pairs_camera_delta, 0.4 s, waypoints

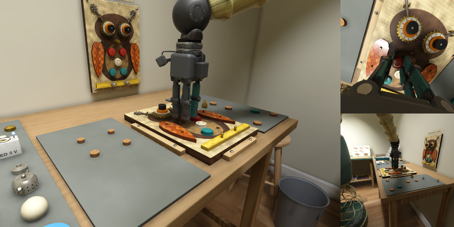R 40 -7 523, -4 94 34, 60 -25 76, 25. Camera 1008, 3 -94 -34

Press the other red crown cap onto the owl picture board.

position x=+0 y=+12 z=+4 rotation rx=-0.4 ry=+0.5 rz=+0.2 grip=-11
